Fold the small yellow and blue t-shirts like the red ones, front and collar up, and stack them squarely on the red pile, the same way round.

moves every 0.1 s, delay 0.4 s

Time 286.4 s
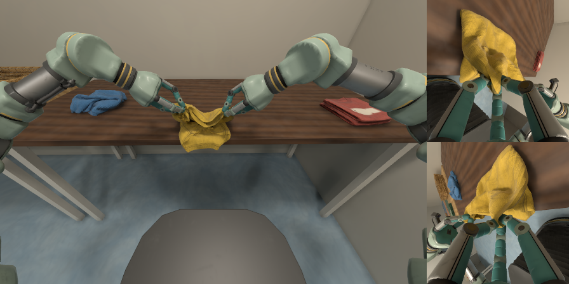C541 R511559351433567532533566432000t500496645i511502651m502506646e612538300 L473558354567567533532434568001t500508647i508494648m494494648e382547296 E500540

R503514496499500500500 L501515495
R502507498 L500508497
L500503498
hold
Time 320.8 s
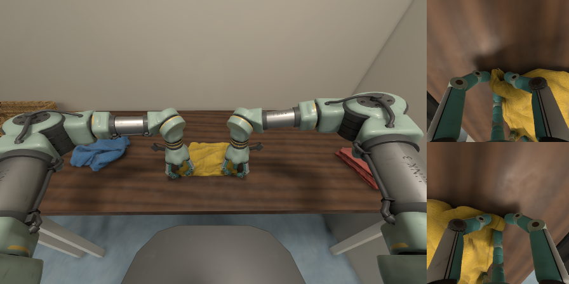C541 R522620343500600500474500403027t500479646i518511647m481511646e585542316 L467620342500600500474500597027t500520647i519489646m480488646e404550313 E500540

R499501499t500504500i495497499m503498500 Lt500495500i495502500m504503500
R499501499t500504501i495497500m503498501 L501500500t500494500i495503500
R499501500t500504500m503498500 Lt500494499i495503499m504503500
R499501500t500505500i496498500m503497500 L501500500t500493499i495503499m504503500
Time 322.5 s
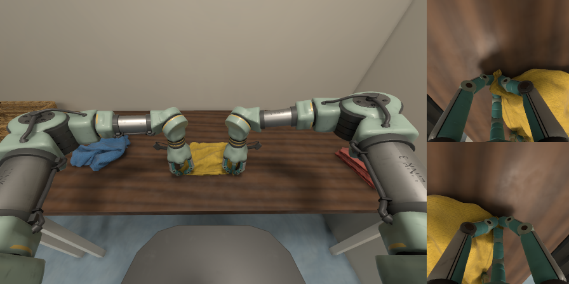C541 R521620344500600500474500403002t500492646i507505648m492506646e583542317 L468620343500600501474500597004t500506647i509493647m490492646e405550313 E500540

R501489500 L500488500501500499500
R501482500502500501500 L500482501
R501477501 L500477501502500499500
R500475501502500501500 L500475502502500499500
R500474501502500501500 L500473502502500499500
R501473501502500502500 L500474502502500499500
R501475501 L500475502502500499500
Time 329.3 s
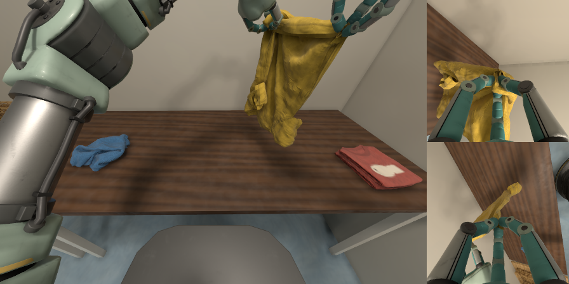C541 R562502334508588547420534451001t500492646i507505648m493506646e601485264 L539502383557546568509414551004t500507647i507493646m489493646e454508309 E500540

hold
hold
hold
hold
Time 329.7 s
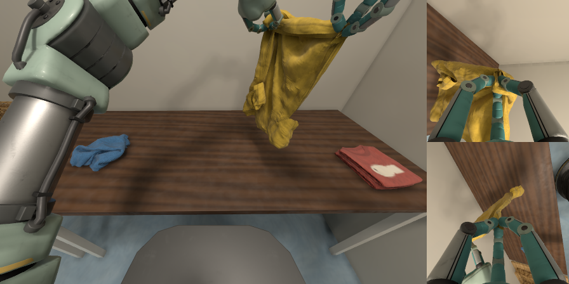C541 R562502334508588547420534451001t500492646i507505648m493506646e601485264 L539502383557546568509414551004t500507647i507493646m489493646e454508309 E500540

hold
hold
hold
R499499501501498499500 L491498495498499499500
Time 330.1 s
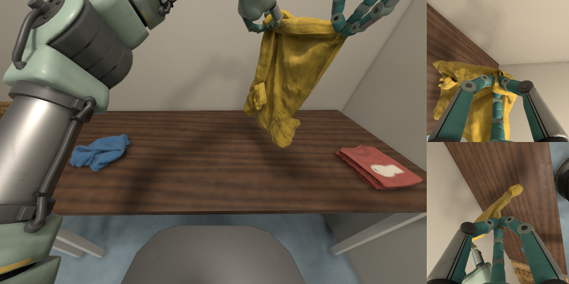C541 R562502334508588547420534451001t500492646i507505648m493506646e601485264 L539502383557546568509414551004t500507647i507493646m489493646e454508309 E500540

R498499504502495499500 L482498492496497498500
R497500508504491499500 L470498488493494497500
R495500511505487499500 L463498485491491497500
R493502515506484498500 L456498483489489496500
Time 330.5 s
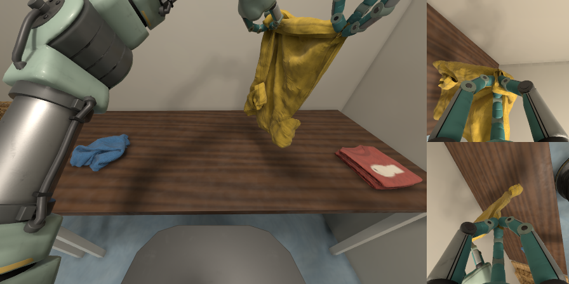C541 R562502334508588547420534451001t500492646i507505648m493506646e601485264 L539502382557547568509415551004t500507647i507493646m489493646e453508309 E500540

R492502517507483498500 L453498481487488495500
R490504519507482498500 L452498480486488495500
R487505520508482498500 L452498480486488495500
R483509522509482499500 L452498480488487496500
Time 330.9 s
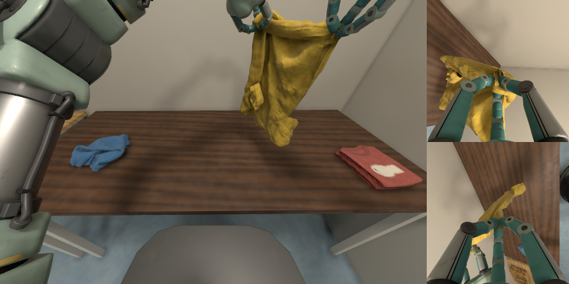C541 R561502338503585552428538442001t500492646i507505648m493506646e604488266 L528502378552551568501420560004t500507647i508493646m489493646e443505308 E500540

R478513524511483500500 L452498479489487496500
R472518526511485500500 L453498478490486496500
R468522526511486500500 L456498479491487496500
R464526525511487500500 L460498481492487497500
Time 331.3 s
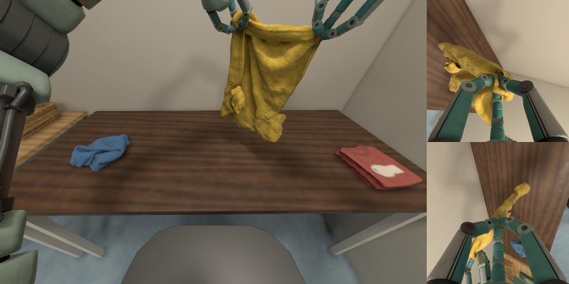C541 R557505346493580559442545432001t500492646i507505648m493506646e607493271 L511502372545559567486430571004t500507647i508493646m489492646e431502304 E500540

R462528522511487501500 L465498484492488497500
R462531518511488501500 L473499487493489497500
R462532514510490502500 L479499489493490497500
R462534510510493504500 L485499492495491498500
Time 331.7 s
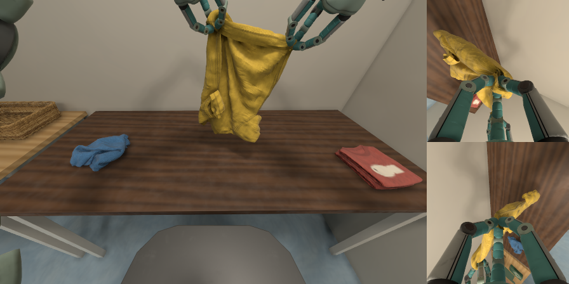C541 R547512355482572567455554429001t500492646i507505648m493506646e608500279 L496502365538564567472439574004t500507647i508493646m490492646e420500299 E500540

R462536507509496506500 L488498494497493498500
R463537505508497507500e494520521 L491498496498495498500
R464537503507498507500e492519521 L492498497498496498500
R467534502506498506500 L494498497498496499500
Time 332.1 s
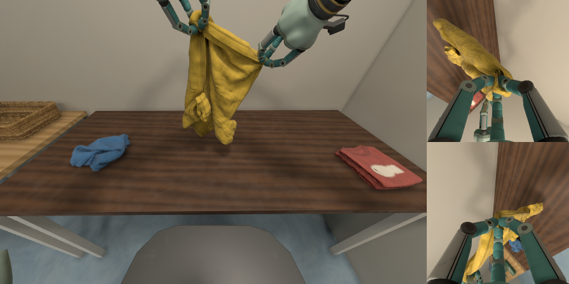C541 R533523362472564572462562431001t500493646i507505648m493506646e608507287 L488502362532569566460447575004t500507647i508493646m490492646e416498296 E500540

R472530500505498505500 L496498497499497499500
R479523499504499504500 L498499498499497499500
R486516499503499503500
R492509499
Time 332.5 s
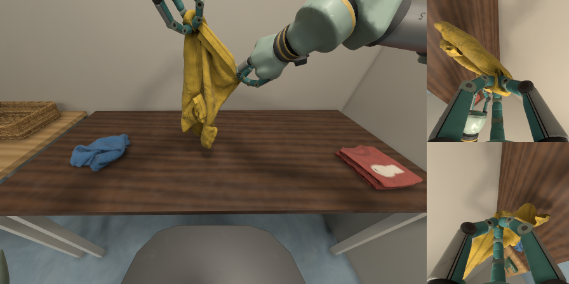C541 R521536364466555576459565436001t500493646i507505648m493506646e606514294 L485502361529570566455449574004t500507647i508493646m490492646e415497295 E500540

L500498498
hold
hold
hold
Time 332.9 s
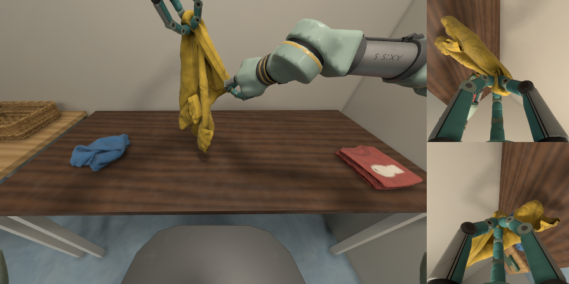C541 R515543364462550578457565437001t500493646i507505648m493506646e604518298 L484502361528570566453451573004t500507647i508493646m490492646e415497294 E500540

hold
hold
R501499500 L501498499
hold
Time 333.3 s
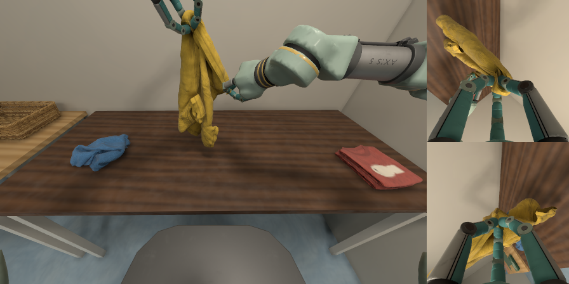C541 R515543364462550578457565437001t500493646i507505648m493506646e604518298 L485502361528570566453451573004t500507647i507493646m490492646e415497294 E500540

R501499499
hold
hold
hold
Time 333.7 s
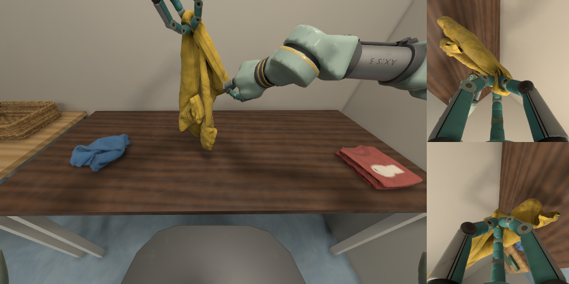C541 R515543364462550578457565437001t500493646i507505648m493506646e604518298 L485502361528570566453451573004t500507647i507493646m490492646e415497294 E500540

Rm535479465
Rt500520485i471482473m525484476
Rt500495497i497498493m501498494
Rt500476500i520511499m480510500
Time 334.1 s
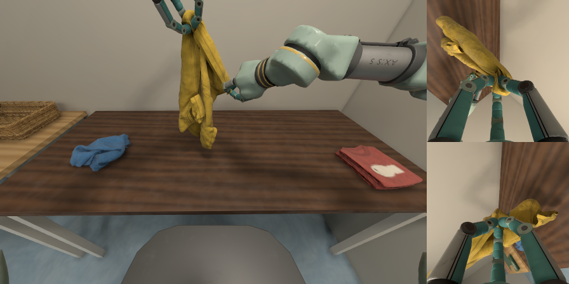C541 R515543364462550578457565437001t500493646i507505648m493506646e604518298 L485502361528570566453451573004t500507647i507493646m490492646e415497294 E500540

Rt500471502i525514500m475514502
Ri525515502m475515503
Rt500491501i512507501m489507501
Ri503502500m497502500
